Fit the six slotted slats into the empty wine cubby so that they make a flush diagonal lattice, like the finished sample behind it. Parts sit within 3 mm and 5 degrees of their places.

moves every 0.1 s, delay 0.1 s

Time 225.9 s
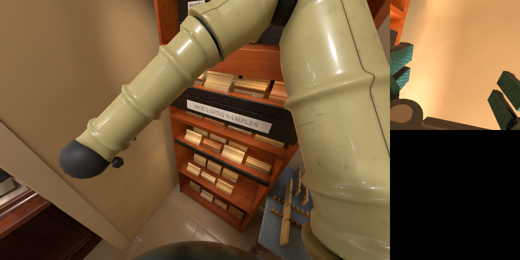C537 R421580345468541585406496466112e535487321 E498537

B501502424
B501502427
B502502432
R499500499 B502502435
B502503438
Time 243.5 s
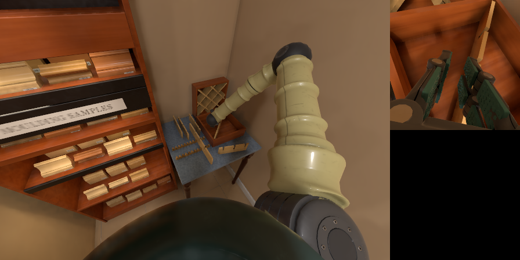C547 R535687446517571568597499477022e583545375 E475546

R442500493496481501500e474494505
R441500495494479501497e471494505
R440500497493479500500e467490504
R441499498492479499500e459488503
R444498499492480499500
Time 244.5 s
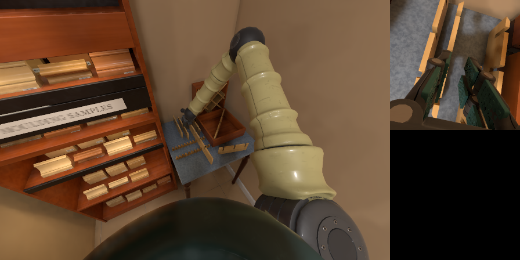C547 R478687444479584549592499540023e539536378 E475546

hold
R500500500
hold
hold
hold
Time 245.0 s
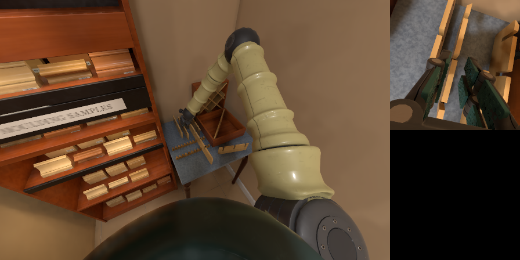C547 R476688444479585549591499541023e538536378 E475546

R500502500
R500504500
R499509499
R499514499
R499519499e505519506
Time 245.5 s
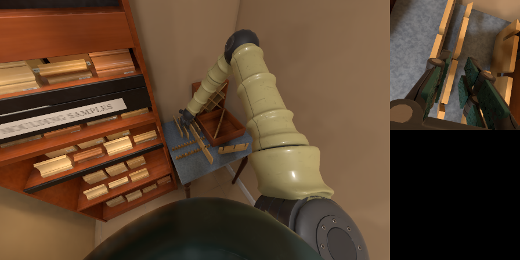C547 R476690444479585549591499541023e538538379 E475546

R500522500e506523507
R501521500e505521506
R500516500e504516504
R500510499e503511503
R499505499
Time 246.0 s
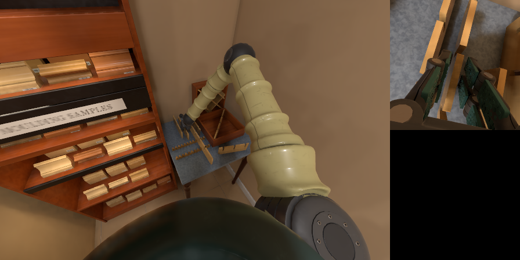C547 R476702444479585549591499541023e540549382 E475546

hold
hold
R500499500500500500477
hold
hold
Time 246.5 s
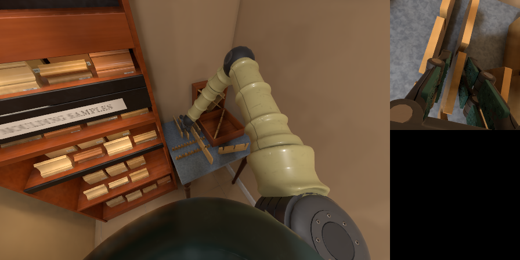C547 R476703444479585549591499541015e540550382 E475546

hold
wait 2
R499497499
R499493499
R500483500
R501473499
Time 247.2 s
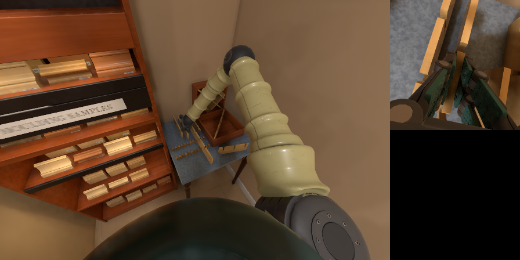C547 R476701444479585549591500541010e539547381 E475546

R506461494
R512454489499502499500e505454485
R522455484498505499500e509452482
R532462481498509499500
R541470485498514499500
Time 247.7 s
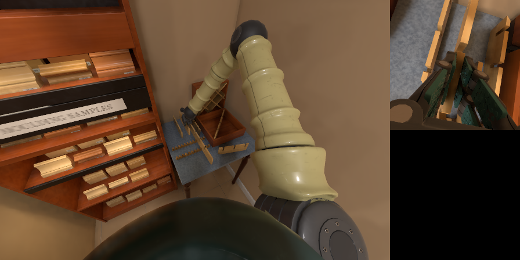C547 R481681440480585548592500538010e542529375 E475546

R547476493498518499500
R550484505499522499500e511481490
R550491516500524499500e509491495
R548497525501524500500e502498499
R545501529502522500500e497504502
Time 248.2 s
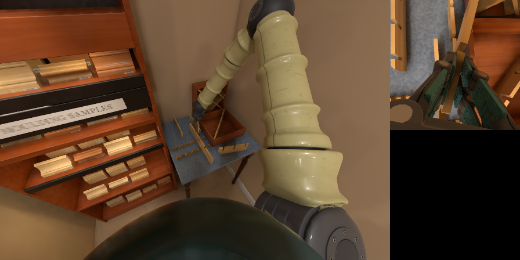C547 R506670439498586550600500504010e550515369 E475546

R539505530502520499500e496509505
R534507528502517499500
R527509524502514499500
R521510518501510499500
R512510511501506499500
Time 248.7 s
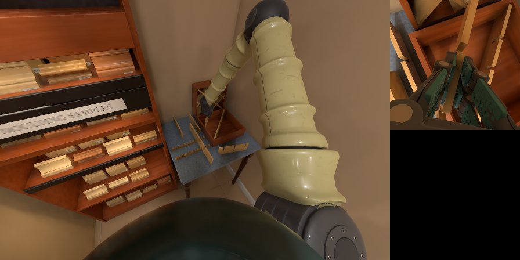C547 R527673454517585550595500469010e548521372 E475546

R505508506501503500500
R502506502
hold
hold
hold
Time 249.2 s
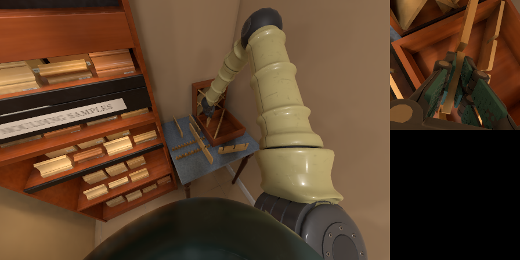C547 R530677457519585550594500465010e548524373 E475546

R499501500
R500502500
R500504499501501500500
R501505499
R501506499
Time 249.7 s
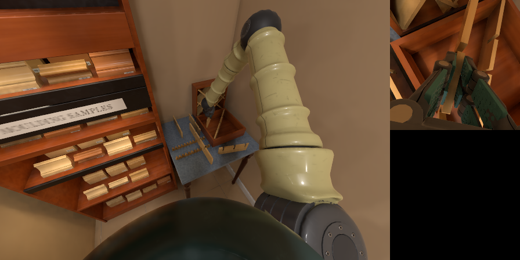C547 R530679457519584550593500464010e548526374 E475546

R500506500501500500500
R499507500
R500506500
R500505499
R500504499
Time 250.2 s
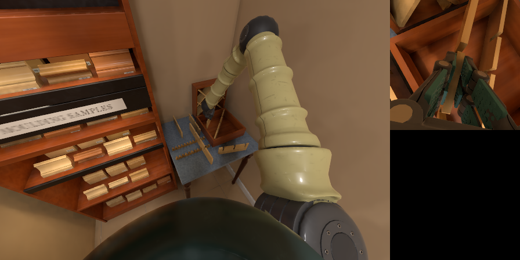C547 R530682457519584551593500464010e549529375 E475546

hold
hold
hold
R499501499
R499505499500499500500
R500512500
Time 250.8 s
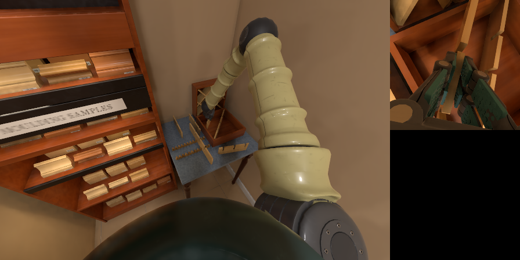C547 R530684457519584551593500464010e549531376 E475546

R500518500
R499523500
R499524499
R499522499
R500518499
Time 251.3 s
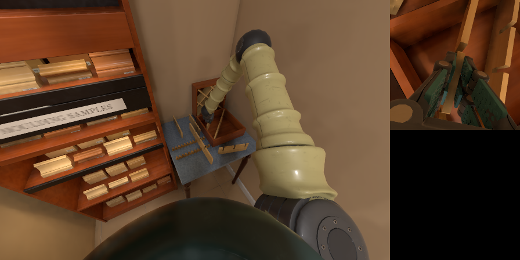C547 R530695457519584551594500465010e548541379 E475546

R500514499
R500510500
R499506500
R499502499
hold
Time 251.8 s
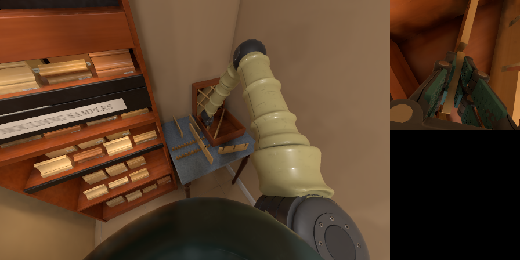C547 R530701457519584551594500465010e548545381 E475546

hold
R500500500
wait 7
R500500500500500500514
R500500500500500500512
hold
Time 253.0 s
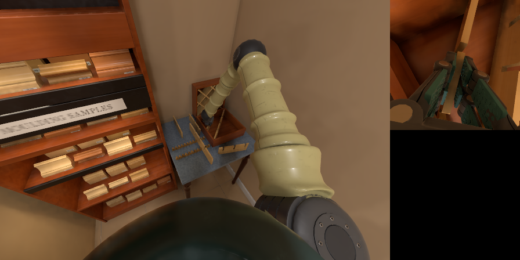C547 R530701457519584551594500465010e548545381 E475546

R499499499
hold
R499498499
R499495499
R500484500
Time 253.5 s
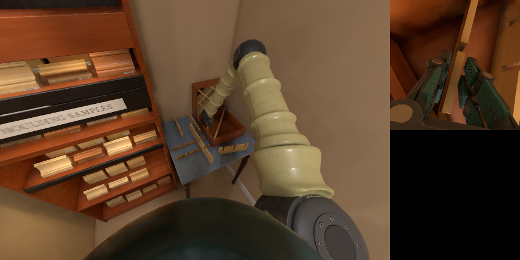C547 R530701457519584551594500465022e548544381 E475546

R501473497500501499500
R507467485502506498500
R514470471505511498504
R523480460506517497500
R529491454506521496500e510489495
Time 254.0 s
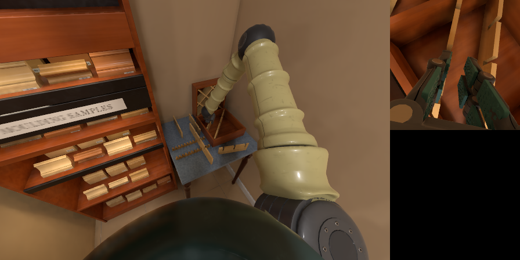C547 R533688451524582552590500457022e551533377 E475546

R532498452505524496497e507496498
R532501451503525496500e503499499
R531501451502526496500e502500500
R530501450502526496500
R529501450501526497500
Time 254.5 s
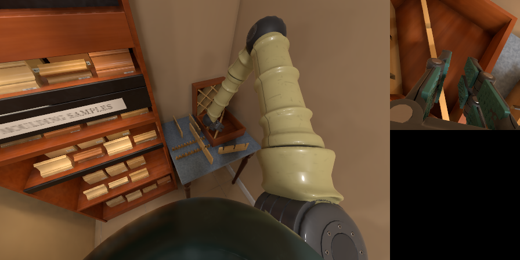C547 R549685425550575543565500424023e555529375 E475546

R527502450500526497500
R524502452500524497500
R518502457500520498500
R511503466500515499500
R506505477500510499500
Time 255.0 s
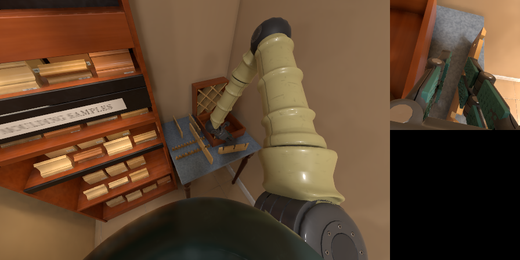C547 R563686397567572517525501403023e560530375 E475546

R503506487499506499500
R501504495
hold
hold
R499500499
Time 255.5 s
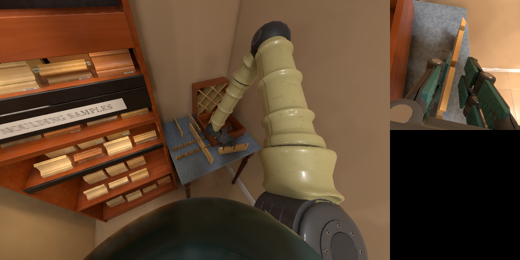C547 R564688393569572512518500402023e560532376 E475546

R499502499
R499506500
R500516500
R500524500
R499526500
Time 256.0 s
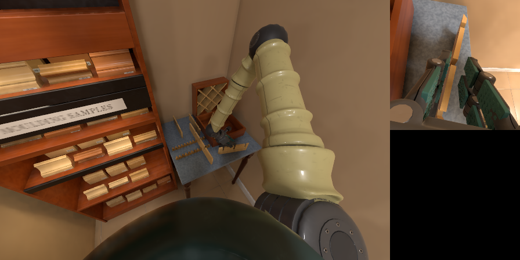C547 R564692393569572512517500402023e559535377 E475546

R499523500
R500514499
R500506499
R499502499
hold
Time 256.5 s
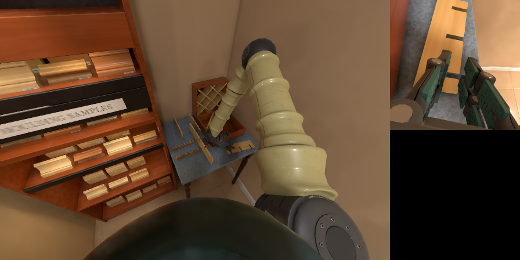C547 R564702393569572512517500402023e556544380 E475546

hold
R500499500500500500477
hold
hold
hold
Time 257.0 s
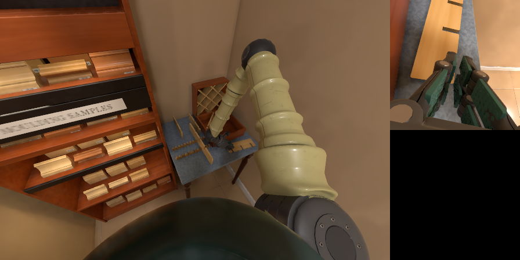C547 R564702393569572512517500402000e556544380 E475546

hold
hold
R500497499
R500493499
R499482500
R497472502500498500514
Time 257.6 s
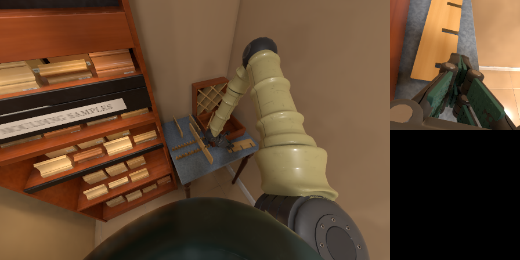C547 R564698393569572512518500402000e557541379 E475546

R488470510500491500508
R477475519500484500511
R468484528500478500500e483485496
R464491532500475500510
R462495534500473500500
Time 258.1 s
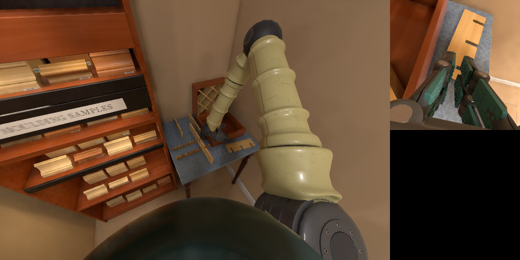C547 R553688403563572529543499410014e553531376 E475546

R462496534500473500503
R461495533501473500500
R461495533501473501503
R462496534501473501500
R464497534501472500500
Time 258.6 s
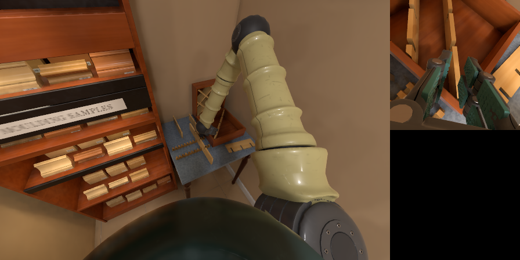C547 R531685423538572558584500445022e541528375 E475546

R465498533501472500500e502503501
R466498532501473500500e509502501
R468499531500473501500
R470499530500472501500
R472500530501472501500
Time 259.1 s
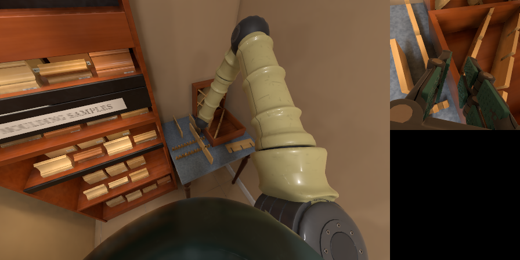C547 R514684439509572569599499488022e542529376 E475546

R475501528501473501500
R479503525500475501500
R484505521500478501500
R489507515500483500500
R493507510500487500500
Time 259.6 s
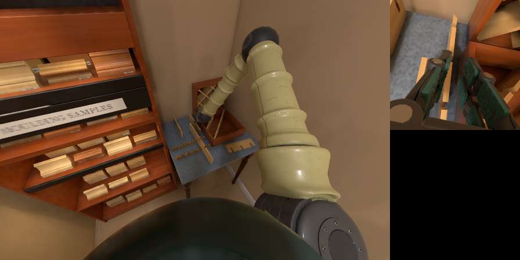C547 R502686453476572565594499535022e555537378 E475546

R497506505500493501500
R499504502500497501500
hold
hold
hold
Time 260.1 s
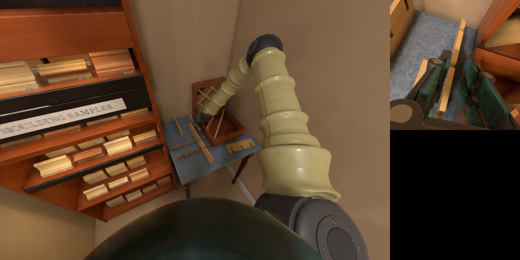C547 R501688455472572564591499541022e559541379 E475546

R500502499
R500507499
R500516500
R500524500
R500526500
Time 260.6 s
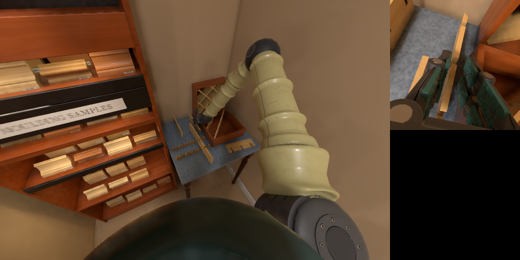C547 R501695455472572563591500541022e559546380 E475546

R500523499
R500514499
R499506499
hold
hold
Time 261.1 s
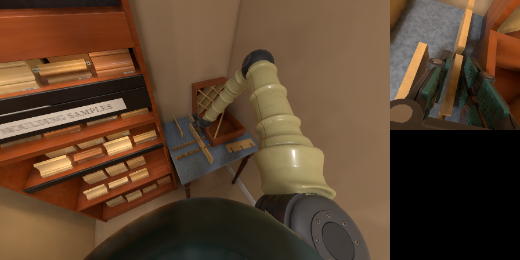C547 R501702455472572564591500541022e559553382 E475546

R500499500500500500478
hold
hold
hold
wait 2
R500497500
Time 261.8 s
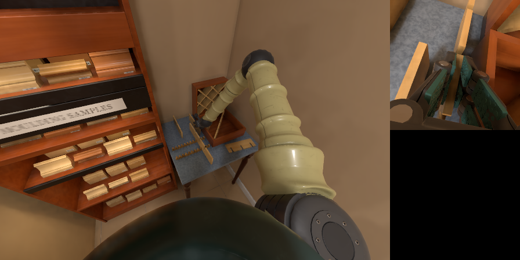C547 R501702455472572564591500541010e559553382 E475546

R500493500
R499482499
R499470498e505476494
R501456494500503500500
R505449487500506500500
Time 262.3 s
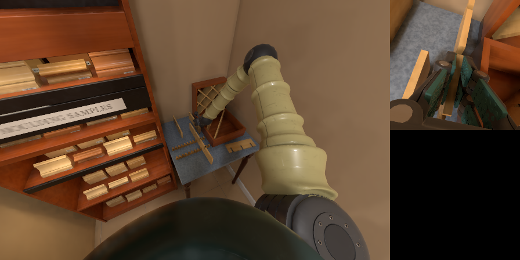C547 R501695455472572564591500541010e560547380 E475546

R515453478499508500500
R528463469498510499500
R540472468498511499500
R548479471498510499500
R552484476498510499500
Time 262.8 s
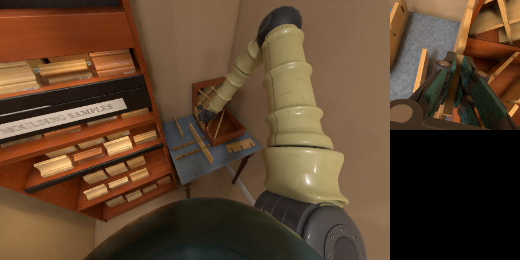C547 R513673443482573566596500527010e562521371 E475546

R555486480498511499500e525479483
R557489486498514499500e524484485
R559493492499515499500e521489487
R559498500500517499500e515495492
R557502507501519499500e509501498
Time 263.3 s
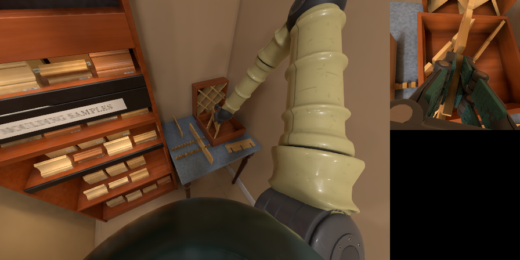C547 R546666433499575566600500502010e578511361 E475546

R551507513503520499500e500507505
R543512516503520499500e494514510
R533516516503517499500e491518513
R522517514503512499500e490520514
R512516508502507499500e492518512
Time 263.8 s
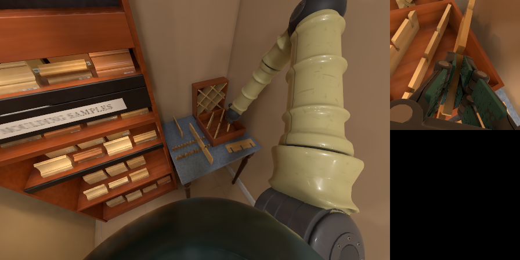C547 R568671439520573565596500471010e578516364 E475546

R505512503501504499500e496513508
R502506501
R500502500
R499500500
hold
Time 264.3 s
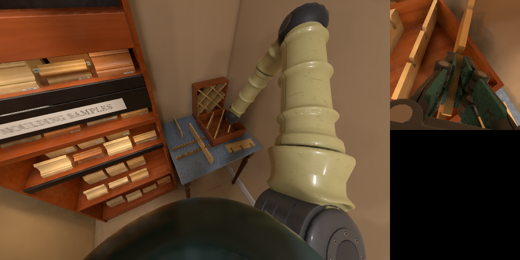C547 R571677441525572565593499465010e576522368 E475546

hold
R500499499
hold
R499501499
R499503499
R499505499
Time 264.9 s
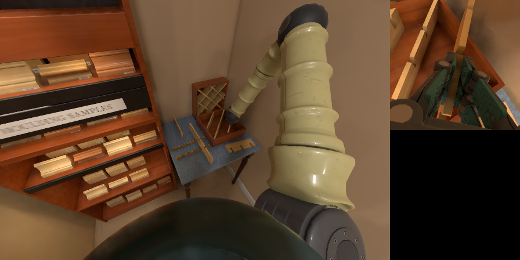C547 R571677441525572565593499465010e576522368 E475546

R499507499
R500508499
R500507499
R499505499
R499504499
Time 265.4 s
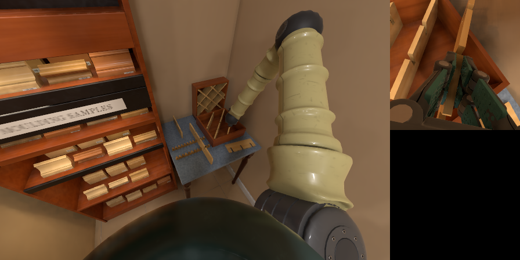C547 R571681441525572565594499465010e576525369 E475546

hold
R500501499
hold
hold
hold
R499501499
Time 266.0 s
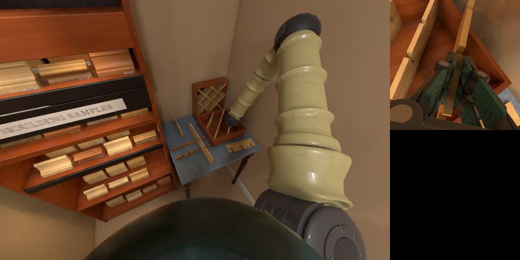C547 R571683441525572565594499465010e576527370 E475546

R499504499
R499511500
R499518500
R499522500
R500523499501500500500
